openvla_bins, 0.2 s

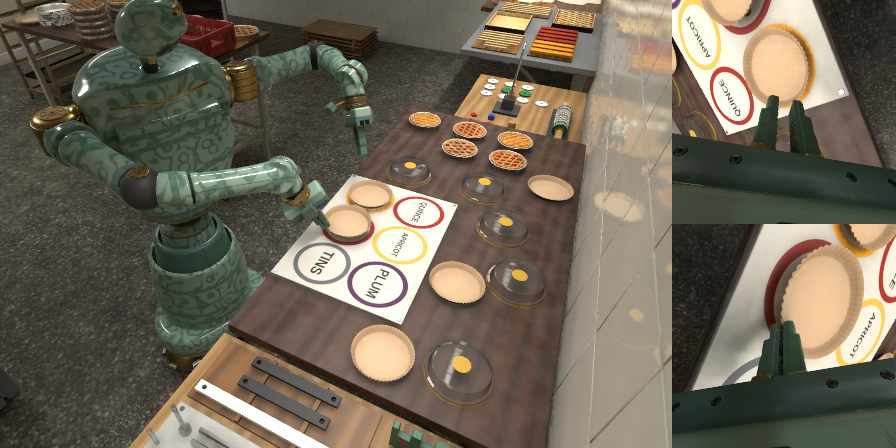R -31 -2 1130, 48 53 70, 82 -56 -13, 2. L 76 -214 1254, 16 96 22, -28 -17 94, 13. Base. Camera 790, 0 -75 -66

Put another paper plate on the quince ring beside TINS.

128 131 132 128 130 125 8 128 128 128 128 128 128 31 128 128 128
